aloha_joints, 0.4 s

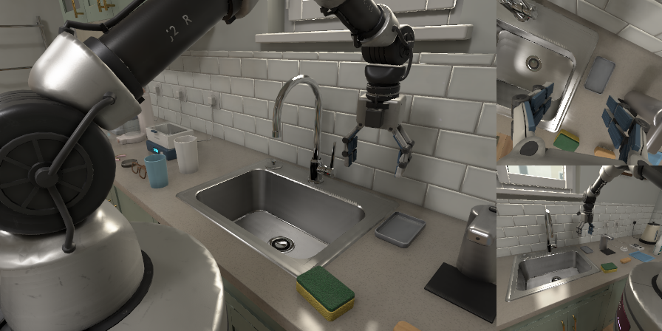R joints 49 50 70 2 56 -15, 434 -463 1044, 7 -4 -100, -57 -82 0, 100. Torso joints 148. Camera -234 -220 1330, 92 7 -39, 5 -100 -4
[0.863, 0.869, 1.226, 0.027, 0.972, -0.266, 0.83, 0.148]

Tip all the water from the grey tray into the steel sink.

[0.951, 1.110, 0.988, 0.027, 0.947, -0.230, 0.83, 0.148]
